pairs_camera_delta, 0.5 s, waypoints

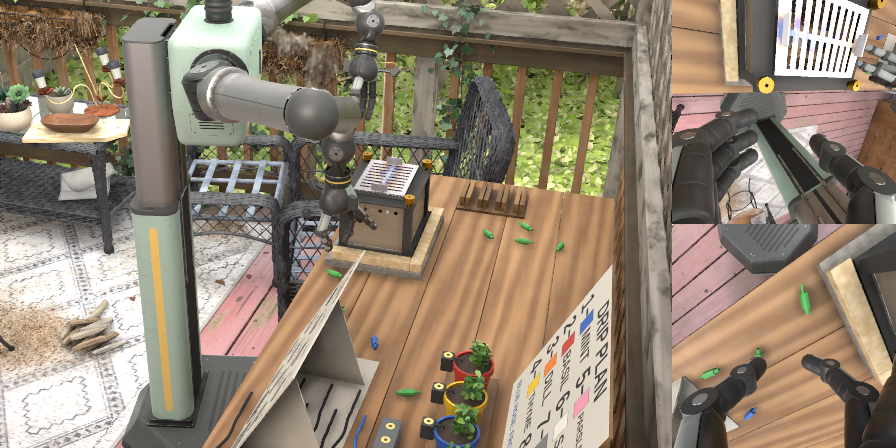R 2 39 2006, -1 88 47, 70 -33 64, 34, tips 0 -26 145, 23 103 129, 0 25 147, -23 101 130. L 56 -292 2268, -14 99 5, -23 1 -97, 51, tips 0 35 145, 23 -34 146, 0 -34 147, -23 -33 146. Base. Camera 1113, 2 -88 -47

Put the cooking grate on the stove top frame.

R: position x=+0 y=+1 z=-1 rotation rx=+0.0 ry=+0.1 rz=-0.1 grip=+1 thumb thumb_x=+0 thumb_y=+0 thumb_z=+0 index index_x=+0 index_y=+1 index_z=+0 middle middle_x=+0 middle_y=+1 middle_z=+0 ring ring_x=+0 ring_y=+2 ring_z=-1 | L: position x=-9 y=-7 z=+2 rotation rx=-0.3 ry=+0.0 rz=+0.6 grip=+9 thumb thumb_x=+0 thumb_y=+5 thumb_z=+0 index index_x=+0 index_y=-4 index_z=+0 middle middle_x=+0 middle_y=-4 middle_z=+0 ring ring_x=+0 ring_y=-4 ring_z=+0 | base forward=+0 left=+0 turn_left=+0.0
